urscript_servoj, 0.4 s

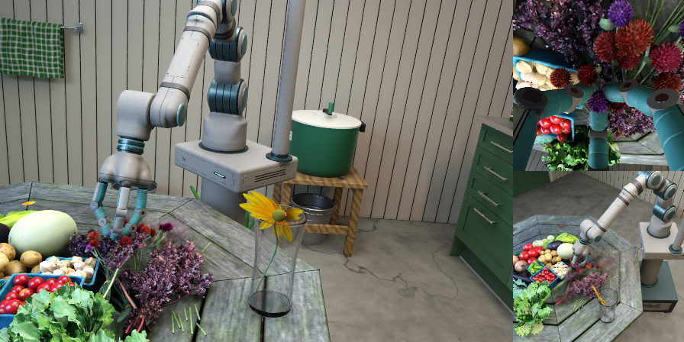R joints -33 17 23 90 0 28 -89, 602 294 861, 31 20 -93, -52 85 1, 17, tips 0 -17 179, 15 9 178, -18 10 179. Camera 1110 1178 1365, -69 -64 -32, -70 71 10
servoj([-0.5714, 0.2989, 0.4040, 1.5791, 0.0059, 0.4862, -1.5496])
rq_move(232)
set_thumb([0.000, -0.017, 0.179])
set_index([0.015, 0.009, 0.178])
set_middle([-0.018, 0.010, 0.179])

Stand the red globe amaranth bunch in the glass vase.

servoj([-0.5706, 0.2783, 0.3891, 1.5788, 0.0062, 0.5229, -1.5499])
rq_move(252)
set_thumb([0.000, -0.012, 0.177])
set_index([0.009, 0.005, 0.175])
set_middle([-0.010, 0.005, 0.175])
